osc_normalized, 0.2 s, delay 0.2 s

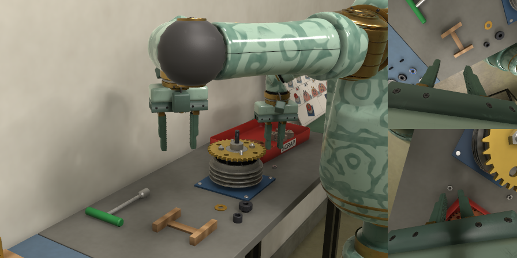R 347 -137 917, 0 0 -100, 72 69 0, 23. L 359 305 1052, 0 1 -100, -71 -70 0, 49. Base. Camera -196 1081 1402, 53 -79 -32, -83 -56 0

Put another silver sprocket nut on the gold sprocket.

[0.004, -0.004, -0.086, 0.003, 0.005, 0.016, 0.57, 0.000, 0.000, 0.000, 0.000, 0.000, 0.000, 0.10, 0.000, 0.000, 0.000]
